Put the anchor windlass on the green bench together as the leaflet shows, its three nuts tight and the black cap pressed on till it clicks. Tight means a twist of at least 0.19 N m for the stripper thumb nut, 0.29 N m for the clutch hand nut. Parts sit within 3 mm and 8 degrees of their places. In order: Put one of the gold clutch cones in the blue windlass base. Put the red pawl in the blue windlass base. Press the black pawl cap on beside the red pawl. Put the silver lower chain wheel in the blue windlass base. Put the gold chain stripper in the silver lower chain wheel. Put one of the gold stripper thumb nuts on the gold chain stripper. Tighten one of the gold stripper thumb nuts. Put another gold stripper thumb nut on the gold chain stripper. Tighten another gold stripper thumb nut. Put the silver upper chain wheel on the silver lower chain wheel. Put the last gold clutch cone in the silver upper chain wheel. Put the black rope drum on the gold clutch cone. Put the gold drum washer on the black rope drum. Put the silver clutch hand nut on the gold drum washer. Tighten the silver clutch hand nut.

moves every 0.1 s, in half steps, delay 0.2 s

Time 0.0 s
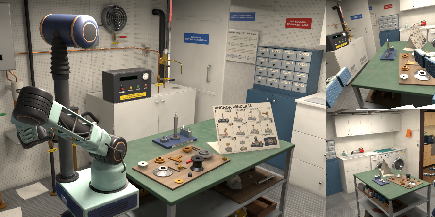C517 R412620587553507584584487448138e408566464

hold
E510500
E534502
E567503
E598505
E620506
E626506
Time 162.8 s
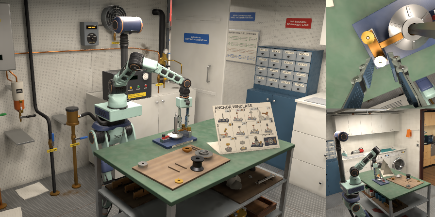C517 R536675755499600499423498436035e459570729

R501500498500396500500
R500500500499398502500
R500500500499398502500e500534479
R500502500499400502500
R498502499500400500500
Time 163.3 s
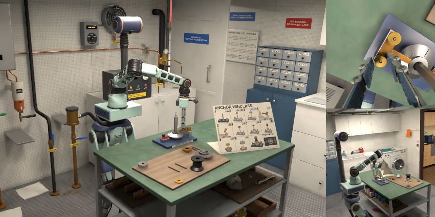C517 R536675755499600499521499402035e458579722

R500500500500398500500e497532482
R500500500499398502500
R501500498499396502500
R500500500499398502500e500530487
R498500499499398502500
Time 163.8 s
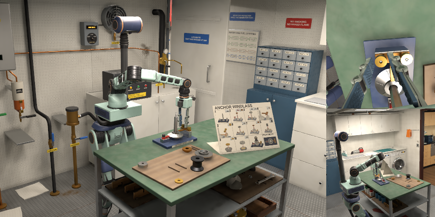C517 R536675754499600499593500463035e458587718

R500502500499398502500
R500500500499398502500e501528490
R500500500499400502500
R500500500500398503500
R500500500499398502500e501524493
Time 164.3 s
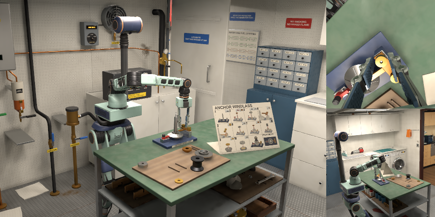C517 R536675754499600499583501556035e458595715

R500502500500398500500
R500502500499406502500
R500500500499440502500
R502498501500480500500
R500500500
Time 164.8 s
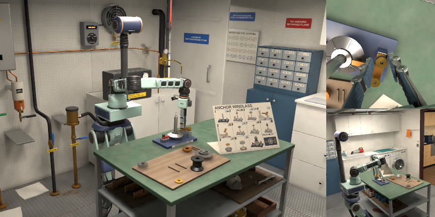C517 R536675755499600499523502597035e458599714

R500500500500500500465
Re501508498
hold
hold
hold
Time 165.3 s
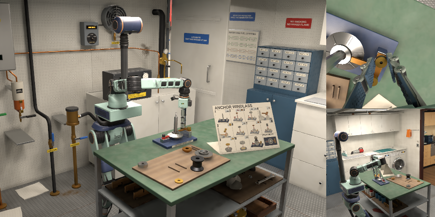C517 R536675755499600499521501598023e458600713

hold
R498500499500508500500
R498500499500548500500
R498500499500588500500
R498500499500606500500e499480504
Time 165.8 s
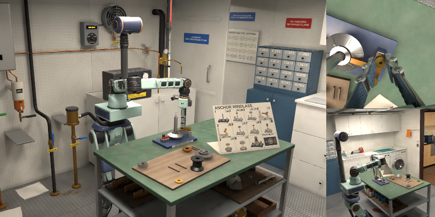C517 R536675755499600499544501590023e458599714

R498500499501610498500
R498500499501612498500
R497500497501610498500
R497500497501612498500e496476507
R497500497501610498500
